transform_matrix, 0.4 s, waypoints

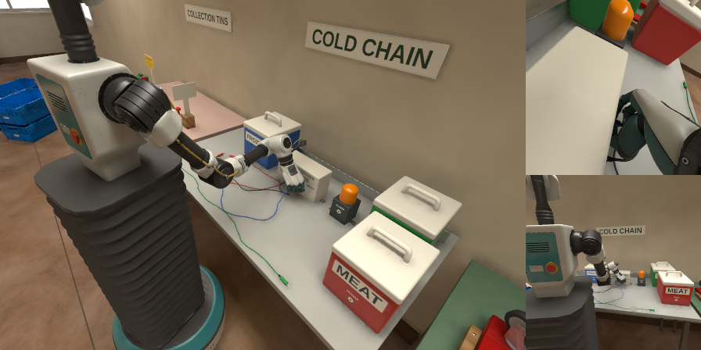R 507 -380 41, 23 8 -97, -40 -90 -17, 1, tips 16 35 106, 20 56 108, 7 45 62, -10 43 55, -22 42 51. Base. Camera -318 -752 771, 67 44 -60, 58 -82 4
matrix: 0.888 -0.400 0.226 0.507 -0.426 -0.901 0.082 -0.380 0.171 -0.169 -0.971 0.041; gripper: 0.001; thumb: 0.016 0.035 0.106; index: 0.020 0.056 0.108; middle: 0.007 0.045 0.062; ring: -0.010 0.043 0.055; little: -0.022 0.042 0.051
base: 0.000 0.000 0.000

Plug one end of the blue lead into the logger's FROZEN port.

matrix: 0.888 -0.399 0.227 0.509 -0.426 -0.901 0.082 -0.381 0.172 -0.169 -0.970 0.041; gripper: 0.000; thumb: 0.019 0.049 0.099; index: 0.021 0.042 0.100
